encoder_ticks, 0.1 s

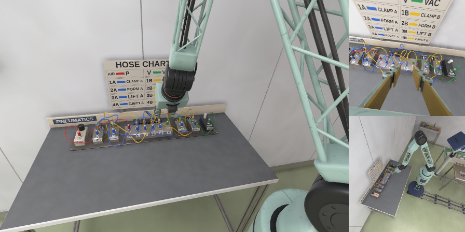R joints 62 31 139 38 -28 -10, 269 -643 217, 0 -60 -80, -100 2 -2, 45. Torso joints 238. Base. Camera 434 107 721, -23 -80 -56, -97 25 5
2748,2397,3625,2479,1734,1940,45,238,0,0,2048

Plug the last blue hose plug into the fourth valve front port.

2753,2376,3615,2516,1780,1899,52,237,0,0,2048
